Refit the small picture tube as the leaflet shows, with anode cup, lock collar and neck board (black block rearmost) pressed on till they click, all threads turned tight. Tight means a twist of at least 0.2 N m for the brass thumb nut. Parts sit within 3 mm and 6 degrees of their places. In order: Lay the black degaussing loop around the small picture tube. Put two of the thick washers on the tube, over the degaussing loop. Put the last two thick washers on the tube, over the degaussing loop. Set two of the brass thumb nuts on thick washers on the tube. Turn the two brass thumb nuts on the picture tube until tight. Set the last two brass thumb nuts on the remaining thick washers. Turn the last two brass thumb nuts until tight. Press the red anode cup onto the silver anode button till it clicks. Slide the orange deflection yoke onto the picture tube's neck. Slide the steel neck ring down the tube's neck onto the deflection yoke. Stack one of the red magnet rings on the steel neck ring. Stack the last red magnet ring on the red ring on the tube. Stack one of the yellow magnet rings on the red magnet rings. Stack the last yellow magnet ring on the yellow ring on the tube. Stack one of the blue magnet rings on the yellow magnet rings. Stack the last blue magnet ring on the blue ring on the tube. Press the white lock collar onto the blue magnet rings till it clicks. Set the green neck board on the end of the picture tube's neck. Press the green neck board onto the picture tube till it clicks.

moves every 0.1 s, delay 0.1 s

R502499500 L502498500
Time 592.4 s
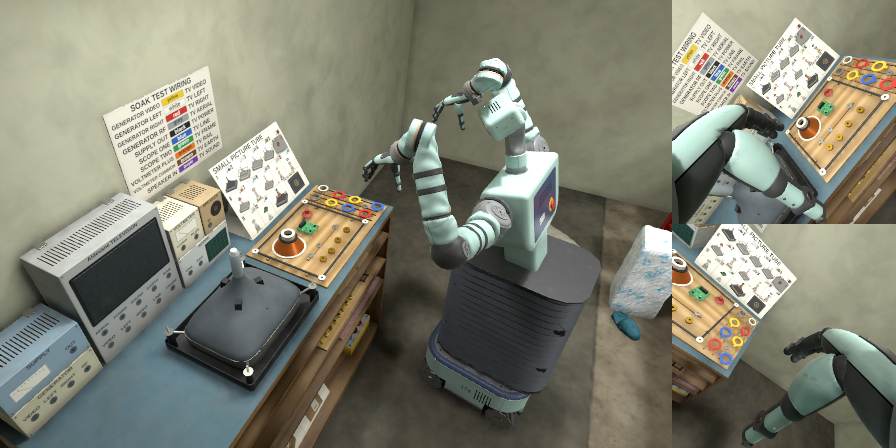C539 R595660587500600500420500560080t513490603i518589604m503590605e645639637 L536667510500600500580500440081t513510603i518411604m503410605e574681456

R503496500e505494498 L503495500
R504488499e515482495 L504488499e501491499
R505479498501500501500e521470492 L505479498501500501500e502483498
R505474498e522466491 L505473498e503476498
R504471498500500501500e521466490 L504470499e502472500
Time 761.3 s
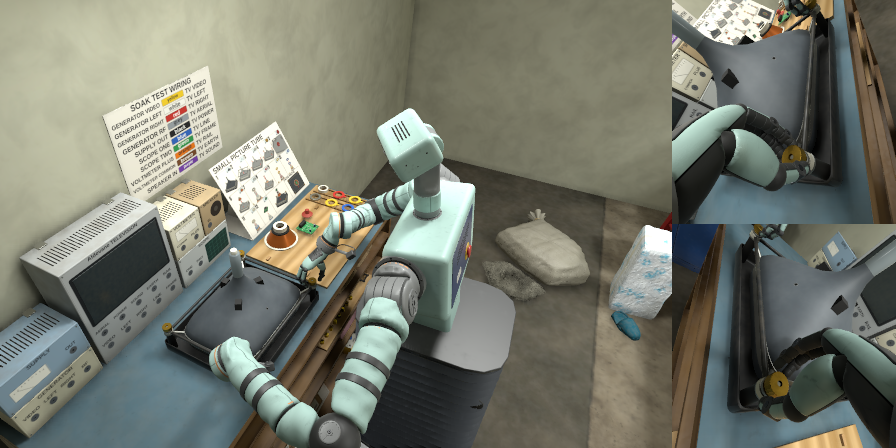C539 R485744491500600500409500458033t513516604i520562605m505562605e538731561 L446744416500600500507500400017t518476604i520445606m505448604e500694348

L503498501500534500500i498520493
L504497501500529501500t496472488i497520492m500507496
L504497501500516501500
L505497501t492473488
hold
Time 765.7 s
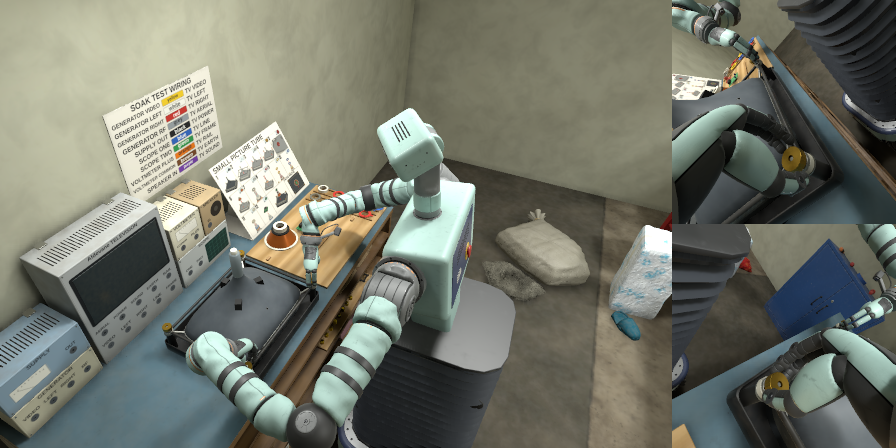C539 R486744491500600500485500401016t513524604i520551605m506554605e532721567 L447744417500600500462500407033t513483604i520438606m505438605e493695352

R501498501500527501500
R500499501500527500500
R499499501500527500500t509526489i498489495m498483492e505507497
R498499501500528500500
R498498502500528500500t514526489i498491496m497482492
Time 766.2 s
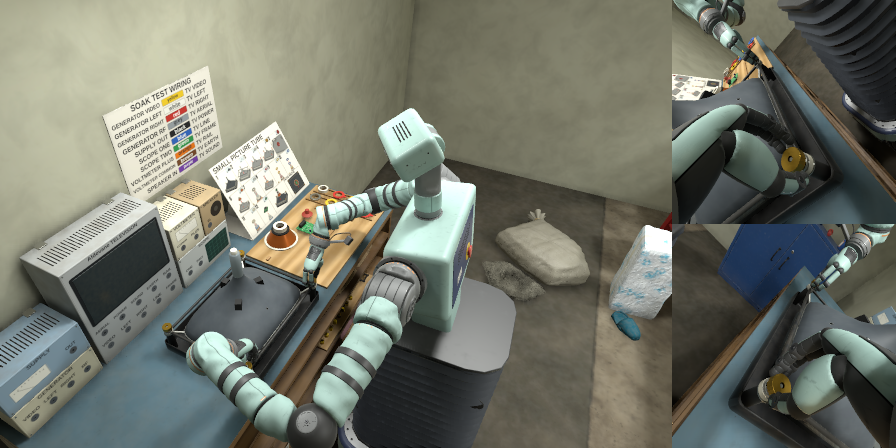C539 R487744491500600500438500422015t504524603i520548604m508556605e537726567 L447744416500600500462500407033t513483604i520438606m505438605e493695352

R498498502500524500500
R498498503501514501500t517527489m496481491
Rt519527489
hold
Rt511527489i498491497m499478491
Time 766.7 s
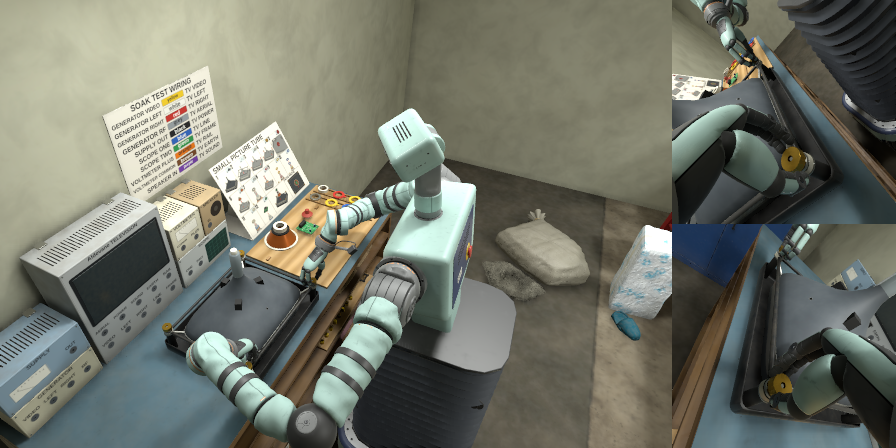C539 R487744490500600500419500441013t511526603i520547604m505556606e537727565 L447744416500600500462500407033t513483604i520438606m505438605e493695352

R498498505t498509497i499495499m500487496 Lt500502500i500499500m500498500
Rt493489504i501500500m500501500
Rt492484505i500500499m501506500
Rt492483505i500502499m500506500
R501499505500500500500t492482505i500502499m500505500
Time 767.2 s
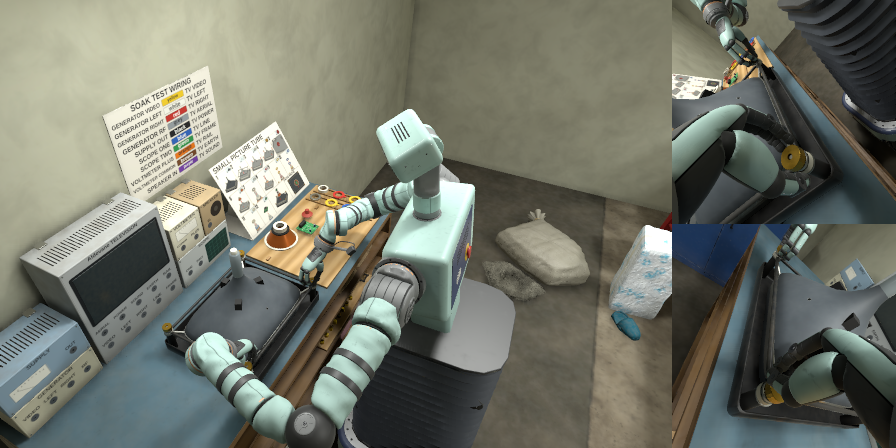C539 R486744490500600500419500442000t524540598i520548604m505555605e537727565 L447744416500600500462500407036t513485604i520437606m506436605e493695352

Rt492482505i500502500m500504501
Rt490475506i500510501m500507500
Rt488469506i500514501
Rt486465505i500511501m500504499
Rt484463504m500501500
